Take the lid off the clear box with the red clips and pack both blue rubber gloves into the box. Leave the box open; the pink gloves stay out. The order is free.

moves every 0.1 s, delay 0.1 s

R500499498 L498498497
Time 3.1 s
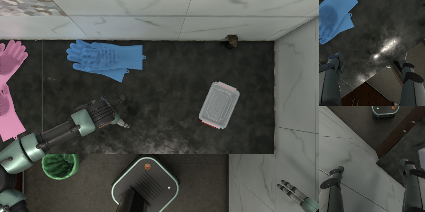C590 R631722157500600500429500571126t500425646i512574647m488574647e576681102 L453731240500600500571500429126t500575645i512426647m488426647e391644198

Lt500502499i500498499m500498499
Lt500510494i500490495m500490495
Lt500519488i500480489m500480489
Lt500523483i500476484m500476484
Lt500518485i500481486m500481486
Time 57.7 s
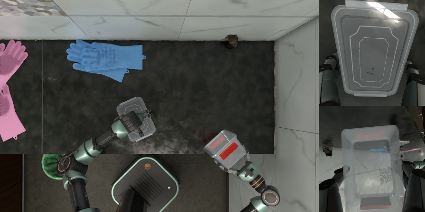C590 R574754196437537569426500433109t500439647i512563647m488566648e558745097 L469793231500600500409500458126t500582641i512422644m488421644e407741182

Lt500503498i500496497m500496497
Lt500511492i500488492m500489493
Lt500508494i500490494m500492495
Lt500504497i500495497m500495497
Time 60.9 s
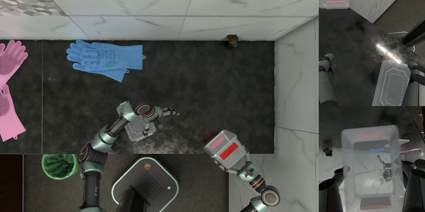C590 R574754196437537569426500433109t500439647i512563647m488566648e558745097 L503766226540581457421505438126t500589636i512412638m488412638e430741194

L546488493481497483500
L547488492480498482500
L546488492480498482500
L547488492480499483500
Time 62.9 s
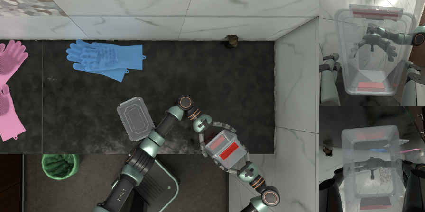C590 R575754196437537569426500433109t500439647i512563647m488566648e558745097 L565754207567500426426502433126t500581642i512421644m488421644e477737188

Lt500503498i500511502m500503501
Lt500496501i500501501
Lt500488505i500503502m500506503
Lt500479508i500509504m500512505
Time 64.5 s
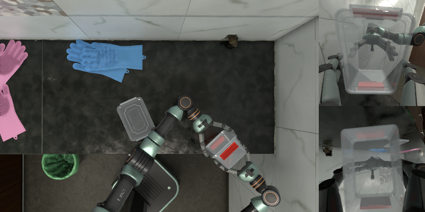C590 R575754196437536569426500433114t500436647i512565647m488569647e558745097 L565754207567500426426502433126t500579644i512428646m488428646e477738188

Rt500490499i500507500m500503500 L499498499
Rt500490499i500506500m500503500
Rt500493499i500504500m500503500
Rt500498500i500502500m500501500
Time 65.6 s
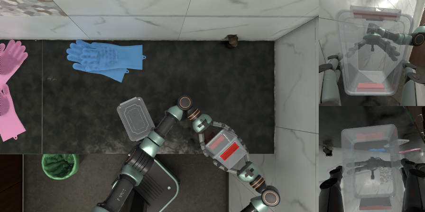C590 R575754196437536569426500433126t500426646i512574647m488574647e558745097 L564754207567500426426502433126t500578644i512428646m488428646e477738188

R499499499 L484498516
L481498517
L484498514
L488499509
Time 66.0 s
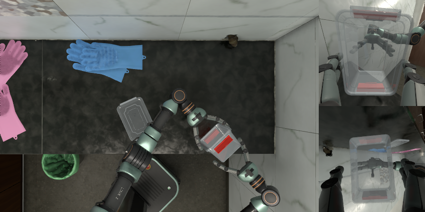C590 R575754196437536569426500433126t500424646i512574647m488573647e558745097 L558754214568500426426502432126t500578644i512428646m488428646e475734193

L494498504
hold
hold
hold
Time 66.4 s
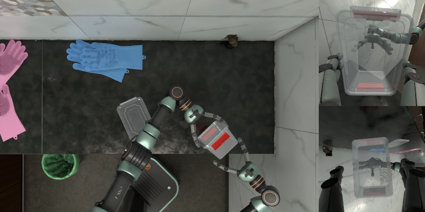C590 R575754196437536569426500433126t500424646i512574647m488573647e558745097 L556754217567500426426502433126t500578644i512428646m488428646e475731195

hold
hold
L498498497
hold
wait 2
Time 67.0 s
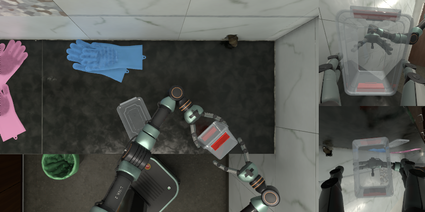C590 R574754196437536569426500433126t500424646i512574647m488573647e558745097 L555754217567500426426502433126t500578644i512428646m488428646e474732195

L494498504503499504500
L488499512506498509500
L481500520510496514500
L477500526512494518500
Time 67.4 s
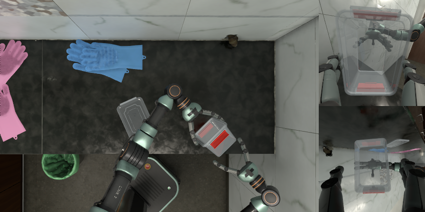C590 R575754196437536569426500433126t500424646i512574647m488573647e558745097 L552754221568511428428500431126t500578644i512428646m488428646e472733196

L474500531514493521500
L474501532515494522500
L475501532515494522500t500477507i500515504m500518504
L475501531514494522500
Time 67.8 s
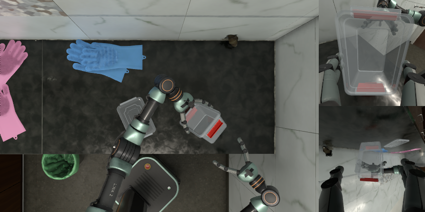C590 R574754196437537569426500433126t500424646i512574647m488573647e558745097 L541756236565547441436494424126t500578644i512428646m488428646e464731200

L475501531515494522500
L475501531515494522500
L476502530515494522500
L476502531515493522500
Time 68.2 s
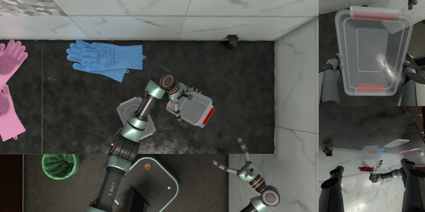C590 R574754196437537569426500433126t500424646i512574647m488573647e558745097 L530758251549577460446491416126t500578644i512427646m488428646e463726204

L476502531515493522500
L477502530515494522500
L476503531516494523500
L478505529515494522500
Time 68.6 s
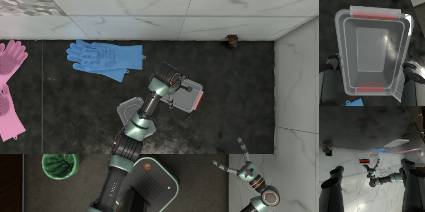C590 R574754196437537569426500433126t500424646i512574647m488573647e558745097 L518760266523596483458494410126t500578644i512427646m488428646e467720206

L482512523512496517500
L488520515508497512500
L494524507505499506500
L498524501502500502500m500519505
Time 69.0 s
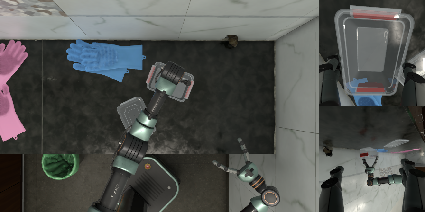C590 R574754196437537569426500433126t500424646i512574647m488573647e558745097 L511767276501600499464499407126t500578644i512427646m488428646e472715206

L499520497
L500514497
L500506497
Lt500483506i500511503m500514504
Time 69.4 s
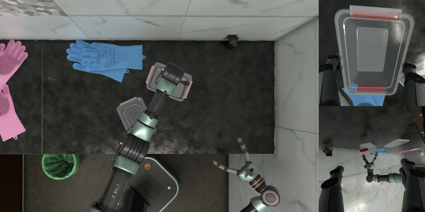C590 R574754196437537569426500433126t500424646i512574647m488573647e558745097 L511776277500600499464499407126t500578644i512427646m488428646e473715206

Lt500494502i500504501m500505501
L499499497t500501500i500499500m500499500
Lt500502499i500498500m500498500
Lt500503498i500497500m500497500
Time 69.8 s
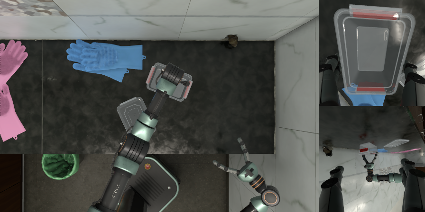C590 R574754196437536569426500433126t500424646i512574647m488573647e558745097 L511776276500600499464500407126t500581643i512426645m488426645e473715206

Lt500503498i500497499m500497500
Lt500509493i500489494m500488494
Lt500506496i500490494m500490494
Li500493495m500493495
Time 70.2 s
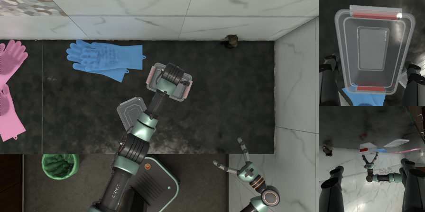C590 R574754196437536569426500433126t500424646i512574647m488573647e558745097 L511776276500600500464500407126t500586639i512418642m488418643e473715206

Lt500499500
Lt500499500
hold
hold
hold
Lt500500501
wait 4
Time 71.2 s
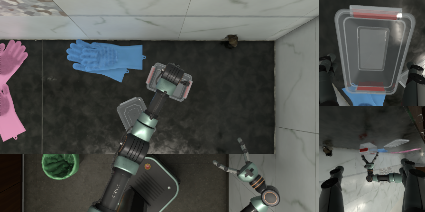C590 R574754196437536569426500433126t500424646i512574647m488573647e558745097 L511776276500600500464500407126t500587638i512414639m488414639e473716206

L500489498
L499478498
L497466499501499500500
L493462500501497500500t500493504i500503502m500504503
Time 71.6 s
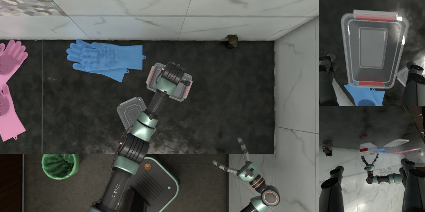C590 R575754196437536569426500433126t500424646i512574647m488573647e558745097 L511770277500600500464500407126t500587638i512414639m488414639e473715206

L483472504502488498500t500485507i500511507m500512507
L473487508503480497500m500512507
L468496510503476496500t500491504i500511506m500512505
L466498512504475495500t500496501i500511503m500511502
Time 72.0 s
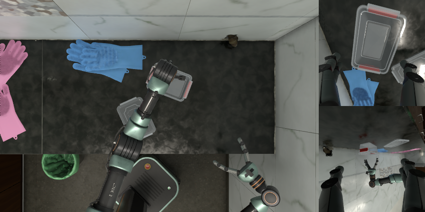C590 R575754196437536569426500433126t500424646i512574647m488573647e558745097 L503760280503600504484504401126t500574645i512423645m488424645e467717207

L466498512504475496500t500497500i500511501m500512500
L467497511504475496500t500496500i500512500m500512500
L468497510504475496500t500493500i500511500m500512500
L468498511504476496500t500489500i500511500m500512500
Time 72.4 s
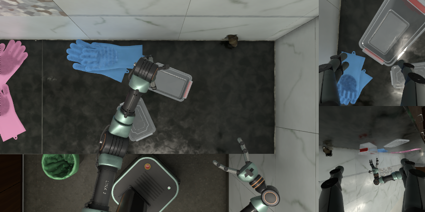C590 R574754196437536569426500433126t500424646i512574647m488573647e558745097 L488760286506599512523510403114t500569646i512437647m488439646e454722208

L468499511504476496500t500490500i500512500m500505500
L468501511504475496500t500492500i500504500m500505500
L468503511504475496500t500493500i500504500m500504500
L469505510504476496500t500492500i500503500
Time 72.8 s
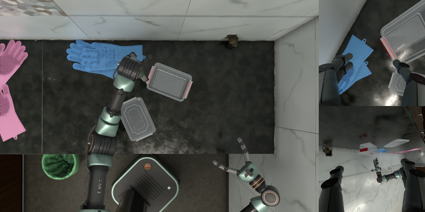C590 R574754196437537569426500433126t500424646i512574647m488573647e558745097 L474760292506598520558513420092t500557646i512448647m488448647e442723208

L469508511504476496500t500501500m500503500
L466511512504475496500t500495501i500509500m500508500
L466515512504475496500t500497500i500501500m500501500
L466518512504475496500t500494500i500503500m500503500
